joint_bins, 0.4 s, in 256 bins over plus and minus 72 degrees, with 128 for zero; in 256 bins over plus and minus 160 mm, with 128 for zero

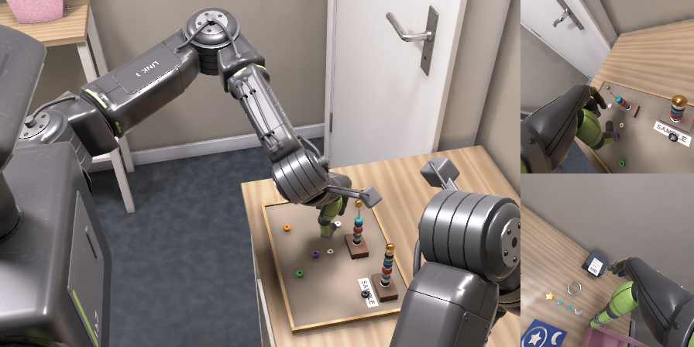R joints 93 36 -58 89 -118 98 -137, 573 -194 304, 0 0 -100, 100 0 0, 96, tips 15 -12 123, 21 106 124, 4 106 125, -13 107 122, -28 104 102. L joints 103 34 -111 113 66 -96 135, 477 184 91, 3 -3 -100, -58 -82 1, 15, tips 17 -26 107, 17 -68 108, 6 -43 73, -10 -41 63, -21 -39 57. Torso joints 359. Base. Camera 271 -485 853, 9 73 -67, 98 -17 -5

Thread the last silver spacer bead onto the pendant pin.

128 128 128 128 128 128 128 255 128 128 128 128 128 128 128 128 128 128 128 128 128 128 128 116 123 124 122 123 128 137 40 128 128 128 128 128 128 128 128 129 128 128 130 128 128 130 128 128 128 128
